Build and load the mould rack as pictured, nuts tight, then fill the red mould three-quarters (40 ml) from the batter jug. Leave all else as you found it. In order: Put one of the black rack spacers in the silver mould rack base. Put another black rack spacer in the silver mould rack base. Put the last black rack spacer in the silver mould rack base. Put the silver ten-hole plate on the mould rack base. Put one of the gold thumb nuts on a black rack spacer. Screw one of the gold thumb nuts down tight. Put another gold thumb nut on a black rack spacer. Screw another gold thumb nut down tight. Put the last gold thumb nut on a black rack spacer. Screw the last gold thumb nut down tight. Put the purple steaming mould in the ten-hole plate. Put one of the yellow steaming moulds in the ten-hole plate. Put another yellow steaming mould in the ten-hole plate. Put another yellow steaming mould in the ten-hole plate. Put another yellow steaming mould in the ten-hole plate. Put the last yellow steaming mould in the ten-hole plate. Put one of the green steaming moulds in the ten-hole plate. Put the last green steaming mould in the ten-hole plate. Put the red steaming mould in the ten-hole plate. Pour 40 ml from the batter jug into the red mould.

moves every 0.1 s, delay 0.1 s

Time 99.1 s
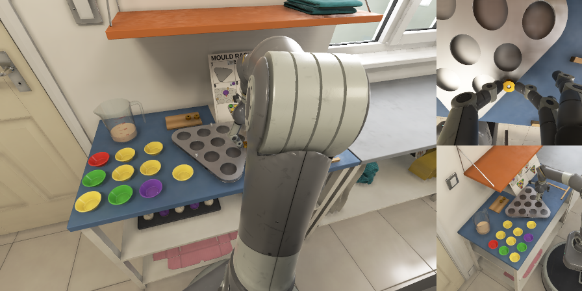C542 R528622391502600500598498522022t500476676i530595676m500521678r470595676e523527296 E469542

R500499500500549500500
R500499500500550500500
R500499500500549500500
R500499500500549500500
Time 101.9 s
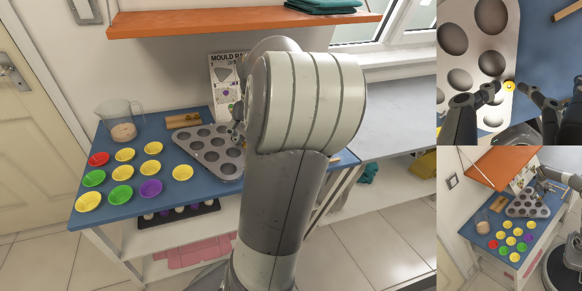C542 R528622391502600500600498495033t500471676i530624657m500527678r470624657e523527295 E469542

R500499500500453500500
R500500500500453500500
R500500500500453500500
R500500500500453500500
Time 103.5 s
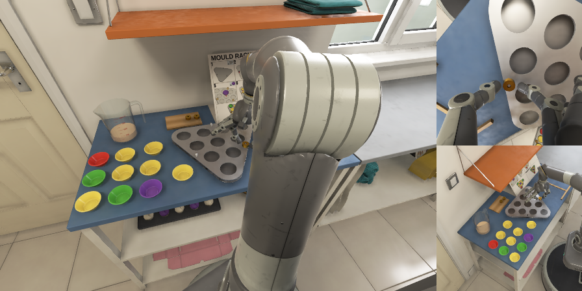C542 R527622391498600501407498537033t500471676i530624657m500527678r470624657e525527295 E469542

R501500500500454500500
R500499500501453500500
R500500500500452500500t500502500m500499500
R500501500500466500500t500505500m500495500
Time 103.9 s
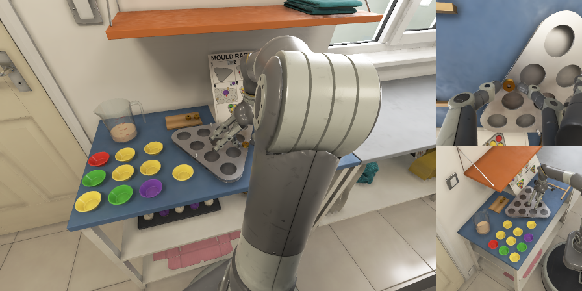C542 R527622391498600500406498466033t500471676i530624657m500527678r470624657e526527296 E469542

R500501500500486500500t500505500
Rt500505500m500495500
R500500500500502500500t500501500m500499500
R500500500500516500500t500507498i500497503m500491497r500497502
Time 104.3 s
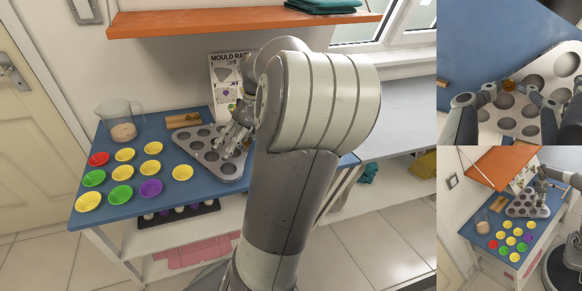C542 R527622391498600499421498439025t500475676i530624657m500523678r470624657e526527296 E469542

R500500500500535500500t500514494i500494505m500480492r500493506
R500500500500546500500t500521491i500493506m500471486r500492506
R499499500500548500500i500492506m500472487r500492506
R499499500500548500500t500520492i500492506m500471487r500492506
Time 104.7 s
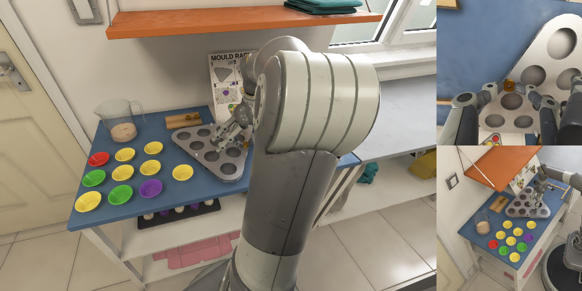C542 R527622391498600500402498479020t500477675i530620661m500520677r470619662e526527296 E469542

R499499500500548500500i500492506r500492505
R500499500500548500500i500492505r500492505
R500499500500548500500i500492505r500492505
R500499500500548500500i500492505r500492505
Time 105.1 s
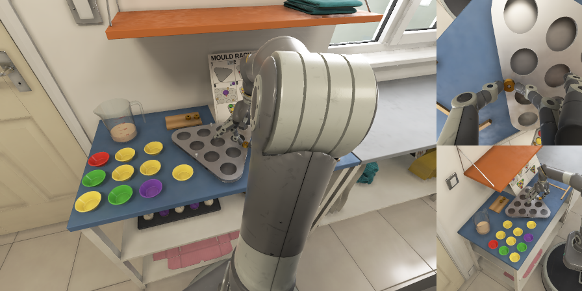C542 R527622391498600501414498551020t500477675i530610668m500520677r470609669e525527295 E469542

R500499500500547500500i500492505r500492505
R500499500500547500500i500492505r500491504
R500499500500548500500
R500499500500548500500
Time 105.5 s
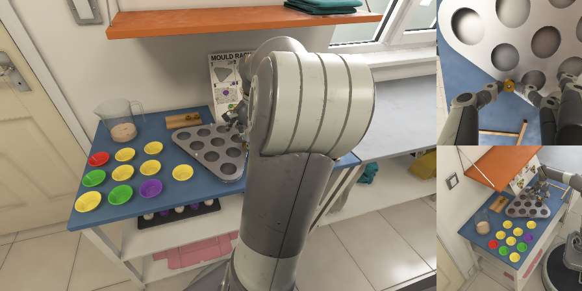C542 R528622391500600501479498598020t500477675i530600674m500520677r470598675e524527295 E469542

R500499500501548500500r500498501
R500499500501548500500
R500499501500548500500
R500499501500548500500
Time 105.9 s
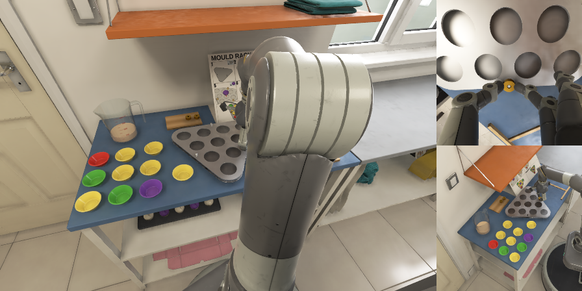C542 R528622391501600502551498586020t500477675i530598676m500520677r470595676e523527295 E469542

R500499500500548500500
R500499500500548500500
R500499500500548500500
R500499500500548500500e503500501
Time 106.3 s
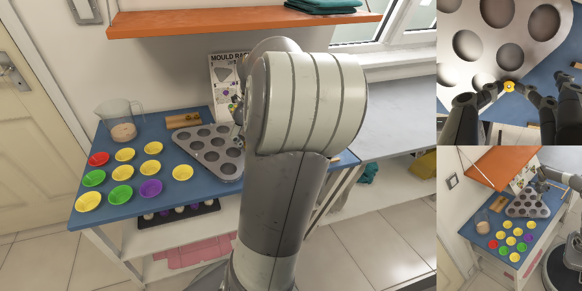C542 R528623391502600500596498530020t500477675i530598676m500520677r470594676e523527295 E469542

R500499500500548500500
R500499500500548500500
R500499500500548500500
R500499500500549500500
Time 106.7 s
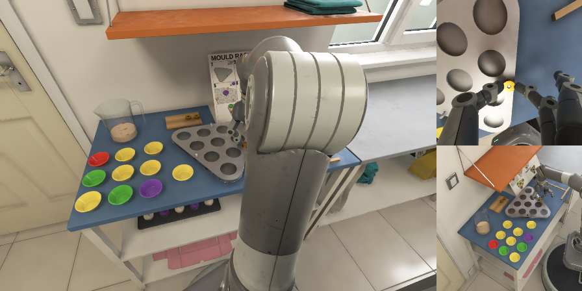C542 R528623391502600499591498458020t500477675i530598676m500520677r470594676e523527296 E469542

R500499500500549500500
R500499500500549500500
R499500499500548500500
R499502499500548499500
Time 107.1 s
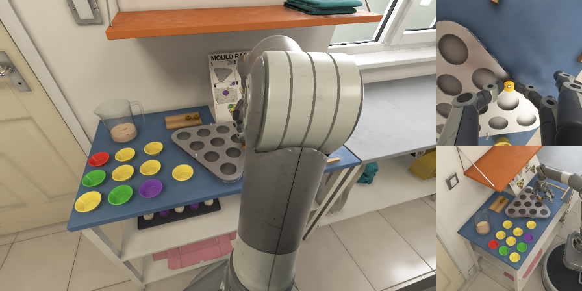C542 R528622391500600498546498411018t500478675i530598676m500520677r470594676e523527297 E469542

R499505500499548500500t500514495i500501499m500480492r500501500
R498506501499533500500m500479491
R499506501500514500500
Rt500511495i500498500m500477489
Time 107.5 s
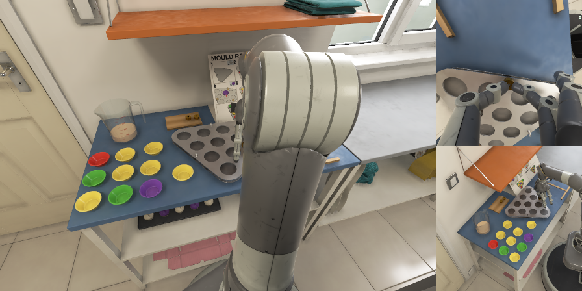C542 R528621391500600498484498401006t500486672i530598675m500515675r470595676e522527297 E469542

hold
Rt500511495i500497501
Rt500507497i500503499m500481492r500504498
Rt500497501i500516491m500496498r500516491
Rt500486503i500518489m500509502r500521488
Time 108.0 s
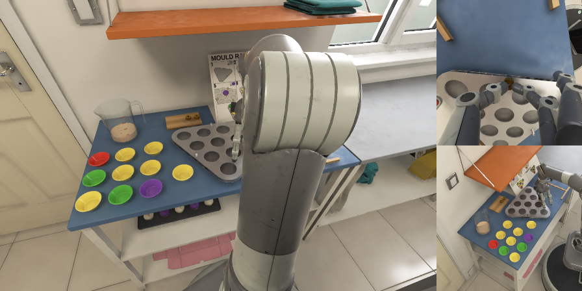C542 R528621391500600499481499402006t500486672i530600673m500515675r470600674e522527296 E469542

Rt500484504i500521487m500513503r500520487
Rt500481505i500517488m500515504r500514489
Rt500478505r500506494
Rt500478505m500503500r500508492
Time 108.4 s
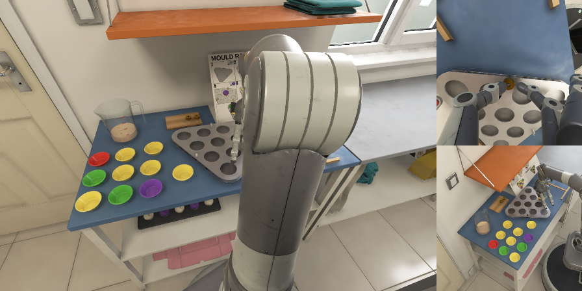C542 R527622391500600498481498402033t500472675i530624658m500529678r470618663e522527296 E469542

Rt500491502r500507494
R497494501500499500500t500501500m500499500
R494488504500497500500t500506499m500499500r500503497
R483489511500494500500r500503497
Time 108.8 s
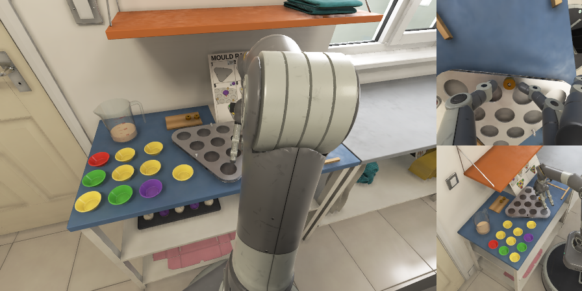C542 R526620391500600498483498401039t500466677i530625657m500529678r470622659e522527297 E469542

R471496519500490500500r500503497
R462502525499487500500r500503497
R459502526500486500500r500505496e497509527
R458502527501485500500r500503497
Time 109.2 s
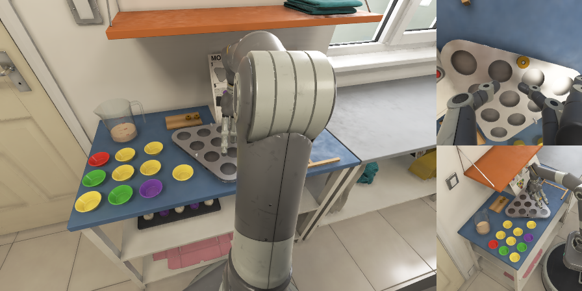C542 R511619401500600498501498400036t500469676i530625657m500528678r470621661e520530306 E469542

R459501527501486500500r500505496
R458502527500486500500
R459502526500486501500
R459502527501485501500r500501499
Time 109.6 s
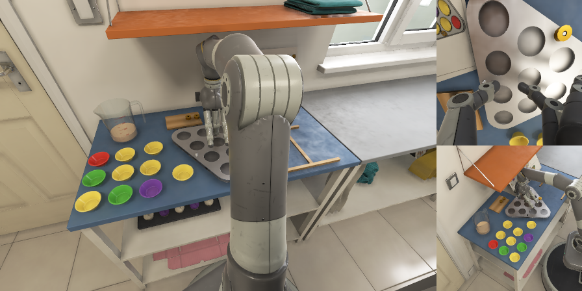C542 R495619411501600497520497402036t500469676i530625657m500528678r470624658e517534316 E469542

R459502527501486500500
R459502529501486500500
R462502531501486501500
R469501533501487501500
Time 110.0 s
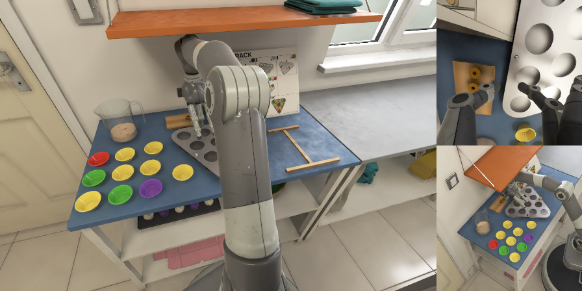C542 R474620425501600498544497410036t500469676i530625657m500528678r470625657e508546334 E469542

R476501536501488500500e485537537
R485502531501490500500e488534532
R492502524500494501500
R496499513501497501500
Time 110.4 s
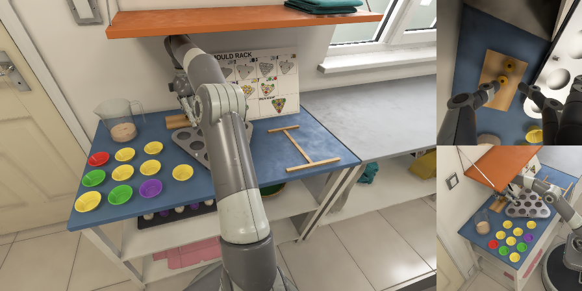C542 R467621437502600498556497417036t500469676i530625657m500528678r470625657e503558346 E469542

R499500505
hold
hold
hold
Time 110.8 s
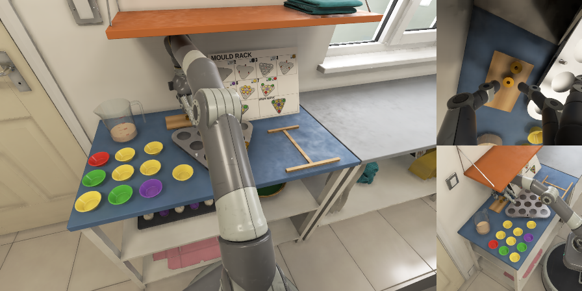C542 R466621439501600498557498418036t500469676i530625657m500528678r470625657e501562349 E469542

hold
R500505501
R500511501
R500513500
R499510500
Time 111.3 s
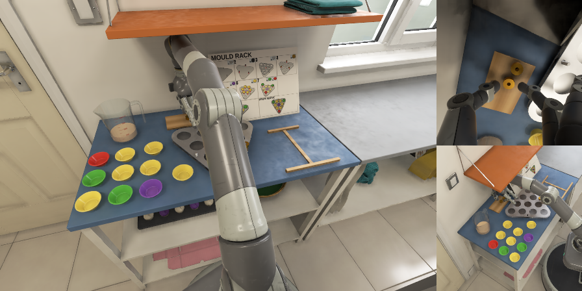C542 R466623440501600498557498418036t500469676i530625657m500528678r470625657e501562349 E469542

R499505500
R500502500t500504500m500496500
Rt500505500m500495500
Rm500495500
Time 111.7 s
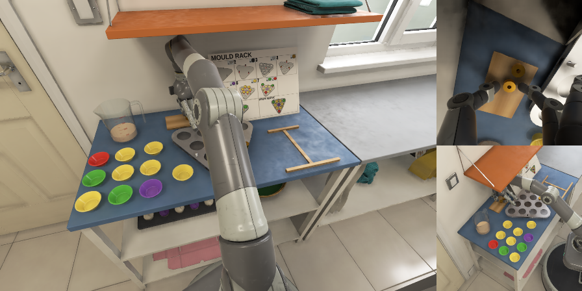C542 R466625440501600499557499418033t500470676i530625657m500526678r470625657e502562349 E469542

Rt500505500m500495500
Rt500505500m500496500
Rt500501500m500498500
Rt500503499i500498501m500494498r500497502
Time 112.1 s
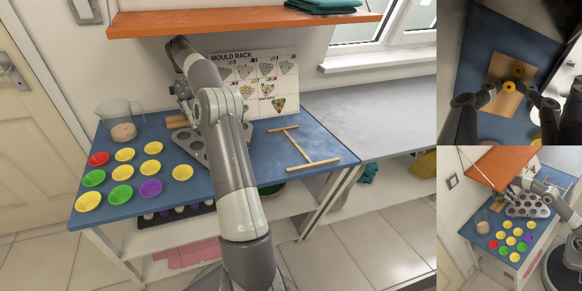C542 R466625440501600499557499418024t500475676i530625657m500522678r470625657e502562349 E469542

Rt500506498i500494505m500490496r500493506
R501500500t500507498i500493506m500488496r500493506
R501493500t500508497i500492506r500492506
R500485499499499500500i500492506r500492506
R495483495500493500500i500492506r500492506
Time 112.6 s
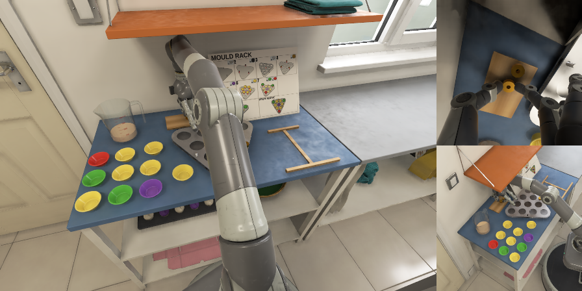C542 R466624439501600499557498418021t500475675i530616664m500520678r470615664e501562349 E469542

R490488491500486500500t500507498i500492505r500492505
R483494485500476499500i500492505r500492505
R479501481500466499500i500492505r500492505
R478503477500460500500i500492505r500492505
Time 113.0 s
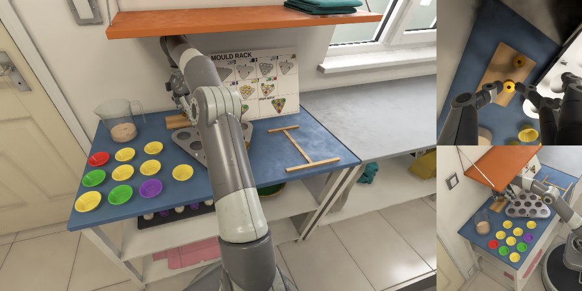C542 R462619436501600499574498432021t500476675i530607670m500520678r470607670e500560346 E469542

R483502476500458500500i500492504e507483486
R493500478500456500500e513483486
R502499480499456500500e516483486
R508498481499456500500i500496501
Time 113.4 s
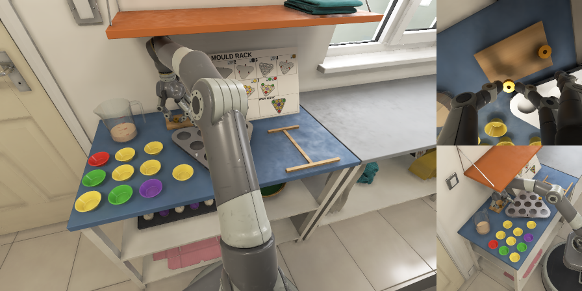C542 R455620425502600501600498499021t500476675i530598675m500520678r470599675e505550338 E469542

R509499481499456500500
R510499481499456500500
R510499482499456500500
R510498482499456501500
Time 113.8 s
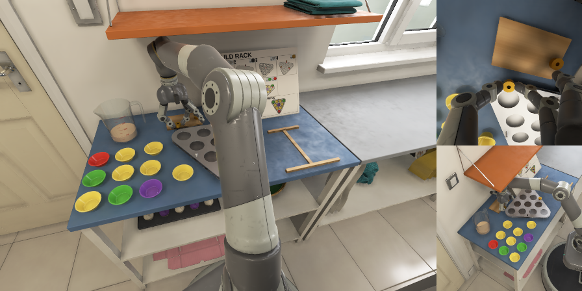C542 R460620417502600502578497562021t500476675i530594676m500520678r470599675e512543331 E469542

R511498482500456500500e518489485
R511498482500456500500
R510499482499456500500
R510499482499456500500
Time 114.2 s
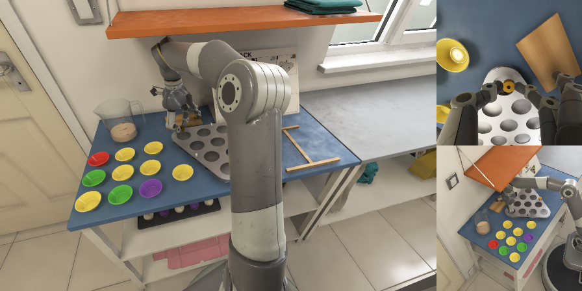C542 R464619410501600503529497596021t500476675i530594676m500520678r470599675e518539326 E469542

R510499481499456500500
R510498482500456500500
R510499482500456500500e513493486
R510499482500456499500
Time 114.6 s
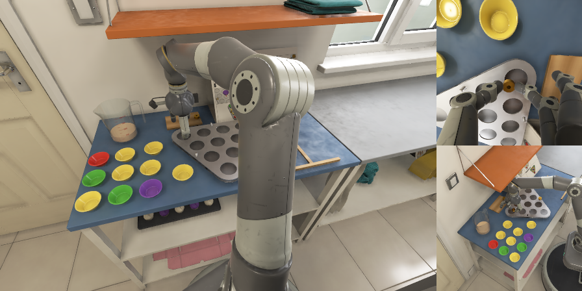C542 R468619402499600502462497593021t500476675i530594676m500520678r470599675e523535318 E469542

R511499482499455499500
R509498482499455500500
R510499482499456500500
R510499482500456500500e508494484
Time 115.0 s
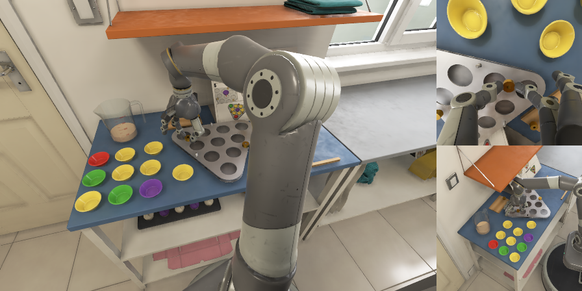C542 R473619394498600501412498547021t500476675i530594676m500520678r470599675e527532311 E469542

R510499482500457500500
R510499484499460499500
R507499485499464499500
R506499489499473500500
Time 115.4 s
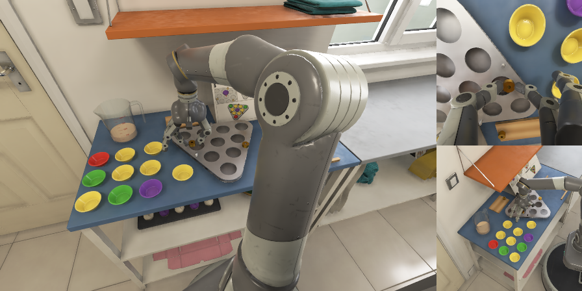C542 R477619386498600500401498484021t500476675i530594676m500520678r470599675e530529304 E469542

R504499493500483500500
R502500497500491500500
hold
hold
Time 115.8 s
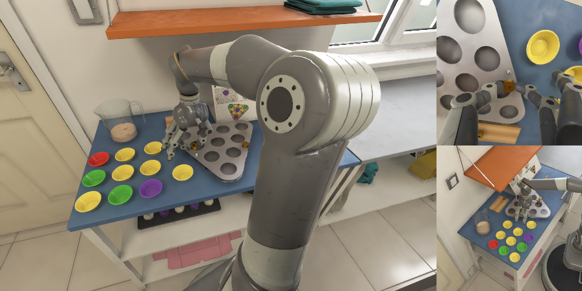C542 R479618382498600499411498455021t500476675i530594676m500520678r470599675e529528300 E469542

hold
R502500495
R504500490
R505499488
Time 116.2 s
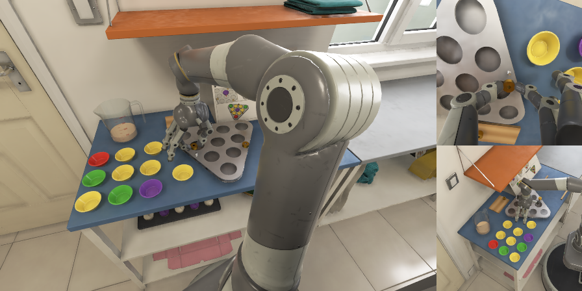C542 R480619381498600499411498455021t500476675i530594676m500520678r470599675e528527296 E469542

R504500490
R503502494
R501504498
R501504500
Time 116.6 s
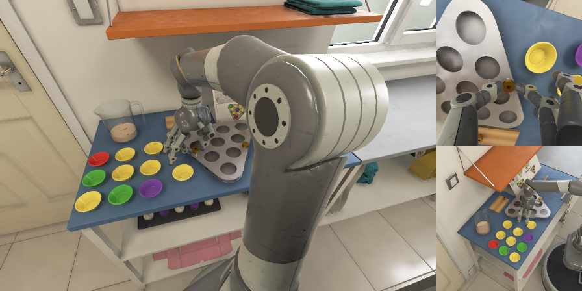C542 R481619377498600499411498455021t500476675i530594676m500520678r470599675e525526292 E469542

R500504500
R500505500
R500506500500503500500
R500504500500521500500
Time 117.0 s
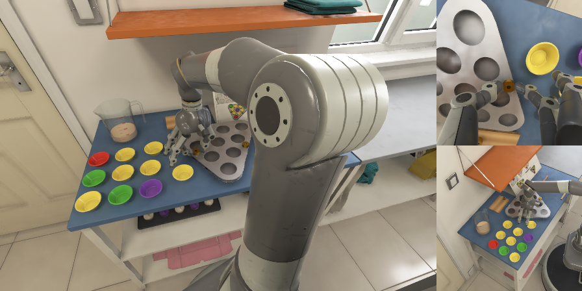C542 R481621378498600499410498456021t500476675i530594676m500520678r470599675e526526293 E469542

R499501500500541500500
R500501500500549500500
R500501500500549500500
R500501501500548500500
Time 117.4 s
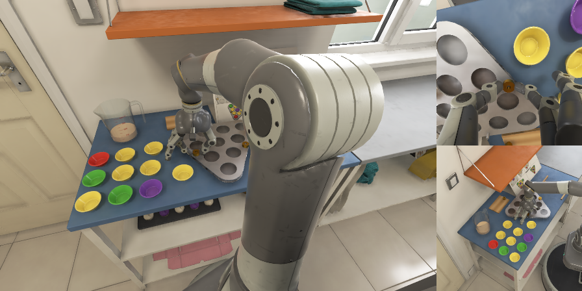C542 R481622378498600500401498515021t500476675i530594676m500520678r470599675e523526291 E469542

R500501501500548500500
R500500500500549500500
R500500500500549500500
R500501500500548500500
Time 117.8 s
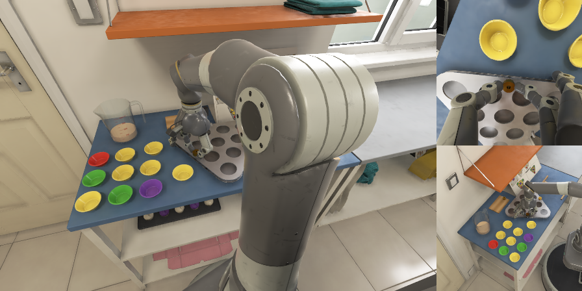C542 R481622378499600501438498578021t500476675i530594676m500520678r470599675e521526290 E469542

R500501501500547500500e502500501
R500500500500546500500
R500500500500546501500
R500501500501546500500
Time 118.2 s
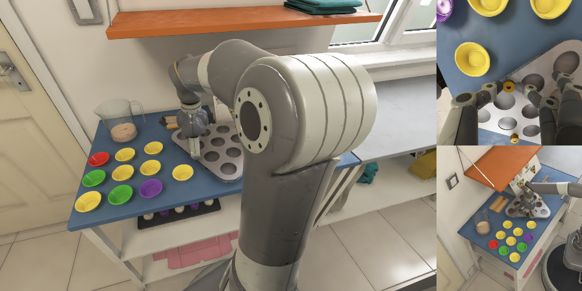C542 R481622378500600502505498600021t500476675i530594676m500520678r470599675e521526290 E469542

R500501500500547500500
R500500500500548500500
R500500500500548500500
R500500500500548500500
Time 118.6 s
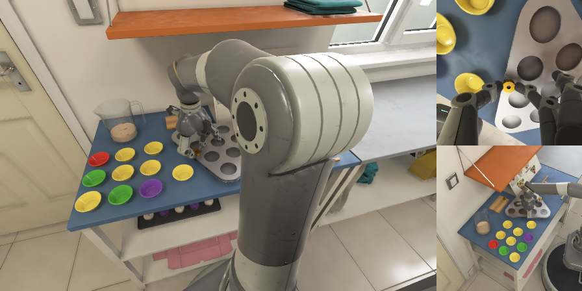C542 R481622378502600501570498571021t500476675i530594676m500520678r470599675e520526291 E469542

R500501500500548500500
R500500500500548500500
R500500500500548500500e503501503
R500500500500548500500
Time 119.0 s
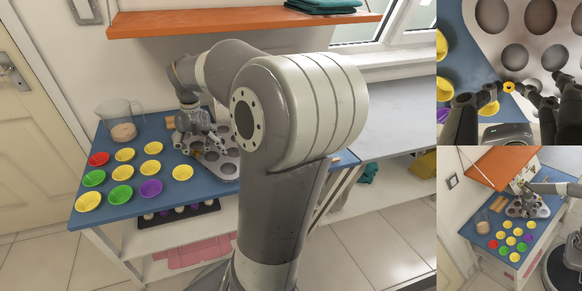C542 R482622378502600500599498514021t500476675i530594676m500520678r470599675e520526291 E469542

R500500500500549500500
R499500500500549500500
R500500500500548500500
R500500500500548500500
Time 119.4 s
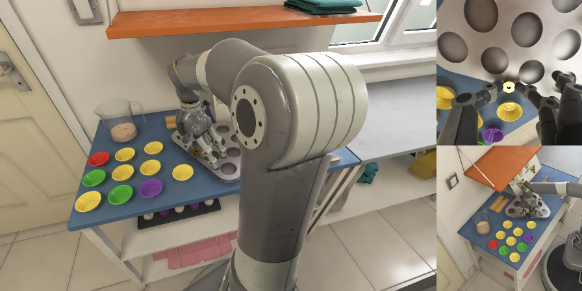C542 R481622377502600498582498443021t500476675i530594676m500520678r470599675e521526292 E469542

R500500500501548500500
R500500500501537500500
R500500500500517500500
hold
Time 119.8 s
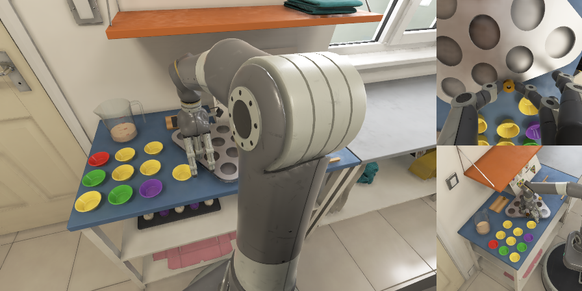C542 R481622377500600499526499403021t500476675i530594676m500520678r470599675e520526292 E469542

hold
R500499500500500500500t500505498m500492497
Rt500502499m500497499
Rt500499500m500501500
R500499500500497500500t500498500m500502500
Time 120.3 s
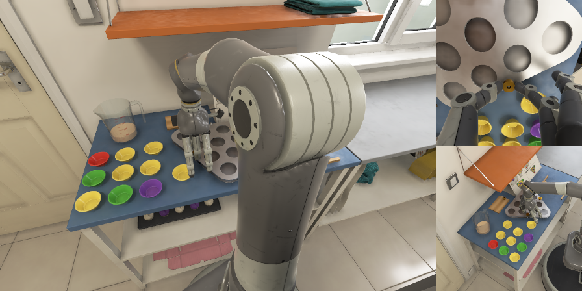C542 R481622377500600498525498403023t500475675i530594676m500521678r470599675e520526292 E469542

R500499500500480500500t500497500m500503500
R500500500500461500500t500497500m500503500
R500500500500453500500i500504498m500504500r500503498
R500500500500452500500i500515493r500514492e503500501
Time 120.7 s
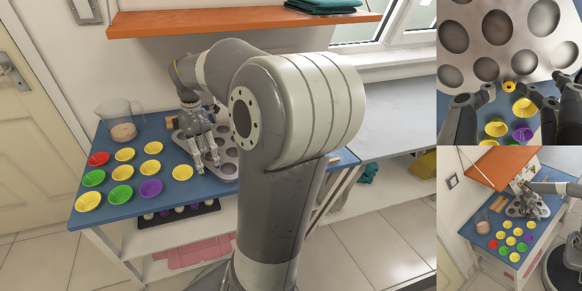C542 R481622377501600498561498421029t500472676i530594676m500524678r470599675e520526292 E469542

R500500500500452500500i500522488r500519487
R501500500500452500500i500519488r500517488
R499500500500452500500i500515489r500510492
R500500500500452500500i500510492
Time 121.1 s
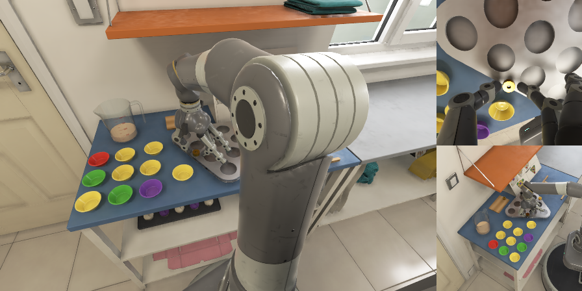C542 R481622378502600500600498492032t500471676i530617663m500527678r470616664e521526292 E469542

R500500500500452500500i500507494r500508493
R500499500500452500500
R500500500500451500500
R500500500500452500500i500501499r500504496
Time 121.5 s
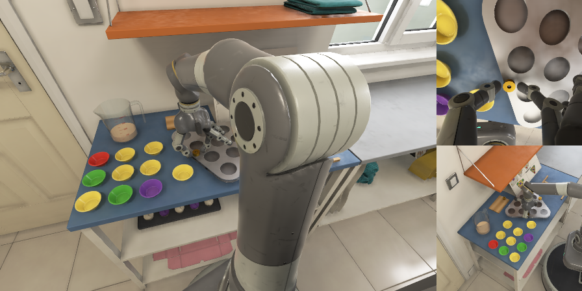C542 R481621378502600501584498554032t500471676i530624658m500527678r470622660e520526291 E469542

R500500500500452500500e503500499
R500500500500452500500
R501500500500453500500r500504496
R499500500500453500500
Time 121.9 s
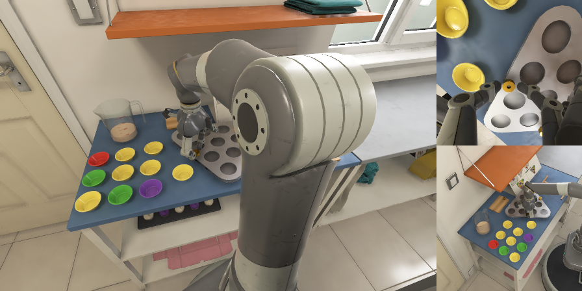C542 R481622378500600502516498599032t500471676i530624657m500527678r470622660e521526290 E469542

R500500500500454500500
R500500500500453500500
R500500500500452500500
R500500500500452500500
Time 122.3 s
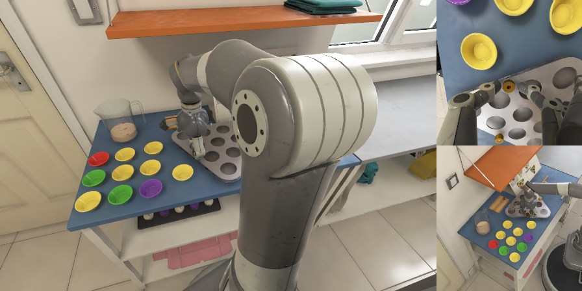C542 R481622378499600502446498584032t500471676i530624657m500527678r470622660e521526290 E469542

R500500500500452500500e506500504
R500499500500452499500
R501500500500452499500
R500500499500452500500
